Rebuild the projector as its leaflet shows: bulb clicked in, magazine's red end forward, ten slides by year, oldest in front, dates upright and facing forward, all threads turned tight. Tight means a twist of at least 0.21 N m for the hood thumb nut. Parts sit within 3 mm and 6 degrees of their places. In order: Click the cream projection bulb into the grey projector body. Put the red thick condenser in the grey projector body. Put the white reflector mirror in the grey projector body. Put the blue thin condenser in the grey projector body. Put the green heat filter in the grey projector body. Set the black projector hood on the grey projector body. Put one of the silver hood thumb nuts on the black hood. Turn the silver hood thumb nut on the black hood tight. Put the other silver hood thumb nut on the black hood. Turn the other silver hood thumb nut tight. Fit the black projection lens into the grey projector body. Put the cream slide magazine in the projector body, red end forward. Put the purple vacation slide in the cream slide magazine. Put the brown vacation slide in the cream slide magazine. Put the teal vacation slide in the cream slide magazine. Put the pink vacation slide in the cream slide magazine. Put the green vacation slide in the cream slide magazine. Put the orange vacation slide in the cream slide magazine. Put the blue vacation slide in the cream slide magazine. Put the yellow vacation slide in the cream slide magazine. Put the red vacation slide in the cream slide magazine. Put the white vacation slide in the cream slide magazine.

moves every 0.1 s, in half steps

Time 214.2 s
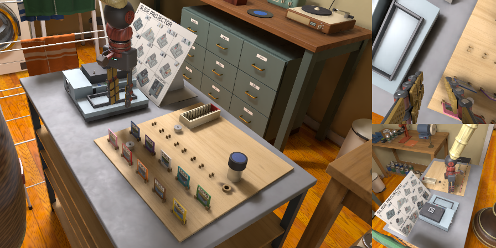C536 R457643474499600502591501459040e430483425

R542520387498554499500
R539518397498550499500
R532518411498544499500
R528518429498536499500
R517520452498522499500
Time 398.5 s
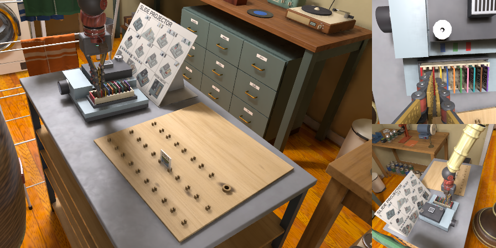C536 R434642495500600502584499555002e415485438

hold
hold
hold
R504492491
R514478480
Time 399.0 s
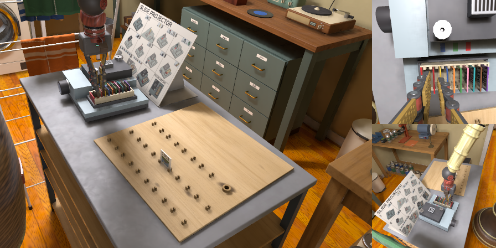C536 R434642494500600502584499555012e415485438

R536474458500498500500
R562484428500496500500
R580498403500496500500
R588504396500496500500
R589504399498494499503
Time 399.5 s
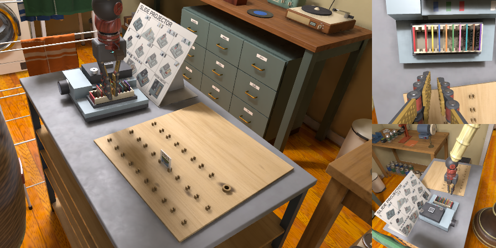C536 R451640476500600502582499557012e426480428

R589504399
R588504398498496499500
R587504395498496499500
R590502397498494499500
R590502397498494499500
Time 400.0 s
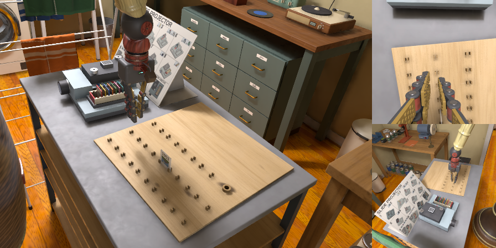C536 R474642451499600502580500561015e442479414

R587504400
R580504405498496499500
R572504417
R557506432497496496500
R542512451
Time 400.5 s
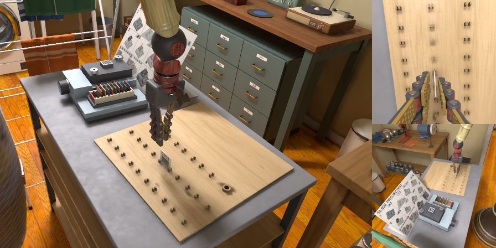C536 R494643429499600501577500563015e455481401

R522520473
R507518490
R499510497
hold
R499496497500500500500
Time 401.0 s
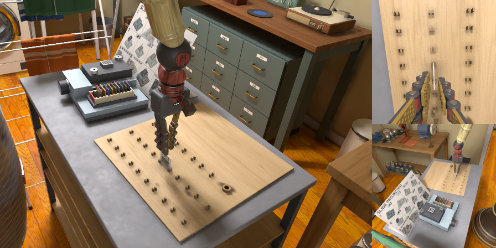C536 R497647426500600500577500564015e458484400

hold
hold
R501512498
R501524498
R499526497
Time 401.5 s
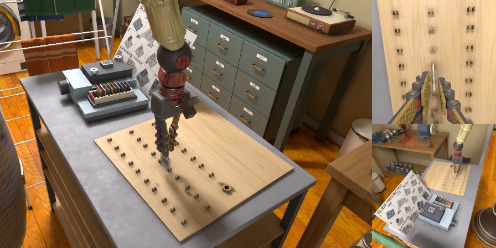C536 R498650426500600500577500564015e459486400

R499518497
R499508497500500500500
hold
hold
R499498497500500500485
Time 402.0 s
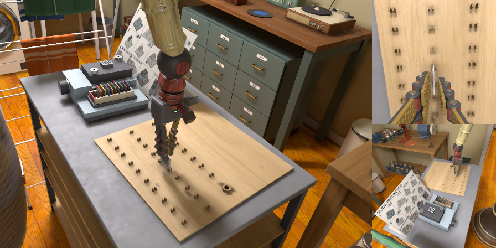C536 R498653426499600500577500564015e460488401

hold
hold
hold
hold
hold
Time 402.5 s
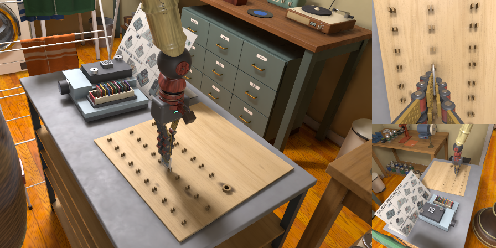C536 R498653426499600500577501564003e460489401

hold
hold
hold
hold
hold
hold
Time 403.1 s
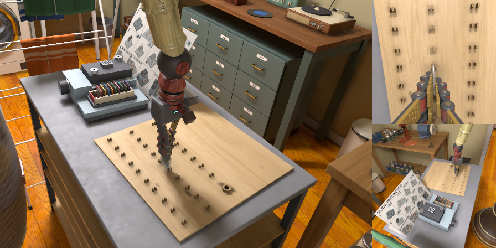C536 R498653426499600500577501564002e460489401

R497468501
R489444508
R462436537503502499500
R427452567502504501500
R410464589504504502500
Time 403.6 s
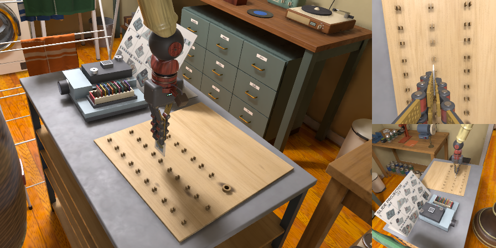C536 R490642433500600501578499563002e452480404

R407470595504504502500
R407472595505504503500
R408470593507504504500
R408470593506504505500
R406470592506504505500
